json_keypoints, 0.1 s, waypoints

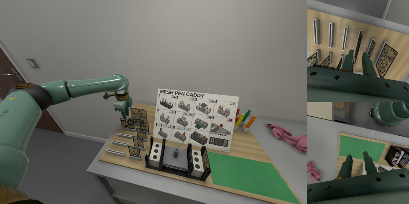R 434 -327 280, -1 0 -100, -58 81 0, 29. L 505 363 143, -1 1 -100, 98 19 0, 23. Base. Camera 150 35 547, 76 33 -56, 39 -92 0
{"right": {"points": [435.0, -327.1, 400.5, 448.1, -347.4, 280.4, 419.6, -307.4, 280.6]}, "left": {"points": [506.1, 361.9, 262.8, 526.6, 367.4, 142.8, 484.2, 359.1, 142.9]}, "base": [0.0, 0.0, 0.000]}

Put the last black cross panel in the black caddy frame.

{"right": {"points": [435.1, -327.2, 400.3, 448.2, -347.6, 280.3, 419.8, -307.6, 280.4]}, "left": {"points": [505.9, 362.7, 239.1, 526.0, 367.4, 119.0, 483.8, 358.8, 119.3]}, "base": [-0.2, -0.1, 0.000]}
